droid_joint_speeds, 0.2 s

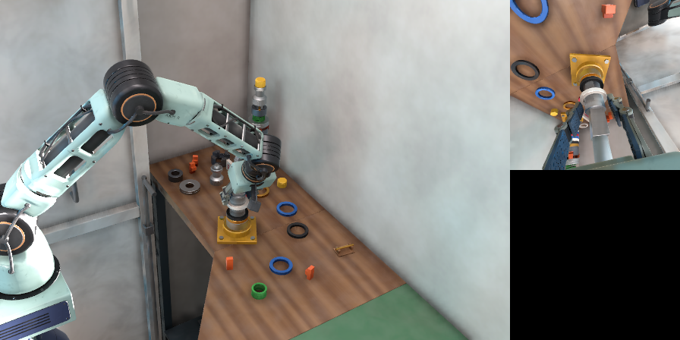R joints 22 40 16 95 33 51 -112, 579 56 122, 11 56 -82, -98 17 -1, 55. Torso joints 332. Base. Camera -78 -1026 1092, 45 69 -57, 85 -52 4

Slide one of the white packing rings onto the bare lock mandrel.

[-0.06, 0.16, -0.08, 0.02, 0.10, -0.13, -0.17, 0.67, -0.002, 0.000, 0.000, 0.00]
